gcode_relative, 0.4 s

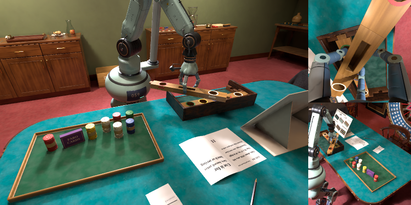R 348 173 130, 1 -1 -100, -58 81 -1, 64, tips 0 -41 148, 33 22 147, -30 25 147. Base. Camera 1025 -402 558, -76 41 -51, 48 88 -2

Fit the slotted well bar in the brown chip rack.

G91 G1 X-22.6 Y97.9 Z-0.1 A0.2 B0.2 C25.7 S48.9
